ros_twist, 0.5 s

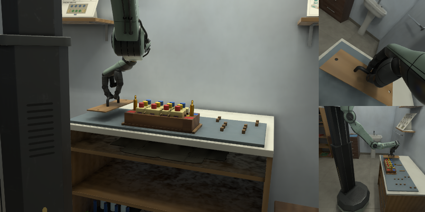R 367 583 102, 0 0 -100, -53 85 0, 7, tips 19 43 148, 30 69 150, 8 69 150, -13 49 73. Base. Camera -251 -663 327, 56 80 -19, 82 -57 3

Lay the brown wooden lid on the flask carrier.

twist: {linear: {x: 0.038, y: -0.116, z: 0.097}, angular: {x: 0.01, y: 0.00, z: -0.68}}
gripper: {position: 0.000}
thumb: {thumb_x: 0.000, thumb_y: 0.000, thumb_z: 0.000}
index: {index_x: 0.000, index_y: 0.000, index_z: 0.000}
middle: {middle_x: 0.000, middle_y: 0.000, middle_z: 0.000}
ring: {ring_x: 0.000, ring_y: 0.002, ring_z: -0.006}
cmd_vel: {linear: {x: 0.000, y: 0.000}, angular: {z: 0.000}}
